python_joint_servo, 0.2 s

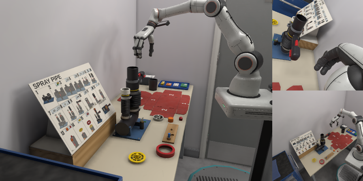R joints 36 32 68 9 96 -121, 638 -257 357, -2 1 -100, 65 76 0, 86, tips 21 13 176, 33 121 178, 9 121 178, -14 57 94, -31 56 85. Torso joints 568. Base. Camera 526 1194 586, 11 -94 -32, -99 -12 1
arm.servo_j([0.632, 0.565, 1.193, 0.152, 1.668, -2.118])
arm.gripper.move(0.086)
arm.move_thumb(0.021, 0.013, 0.176)
arm.move_index(0.033, 0.121, 0.178)
arm.move_middle(0.009, 0.121, 0.178)
arm.move_ring(-0.014, 0.057, 0.094)
arm.move_little(-0.031, 0.056, 0.085)
torso.move(0.568)
base.move(0.000, 0.000, 0.000)

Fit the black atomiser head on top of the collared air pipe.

arm.servo_j([0.710, 0.587, 1.215, 0.215, 1.528, -2.010])
arm.gripper.move(0.087)
arm.move_index(0.034, 0.121, 0.178)
arm.move_ring(-0.014, 0.057, 0.093)
arm.move_little(-0.030, 0.056, 0.085)
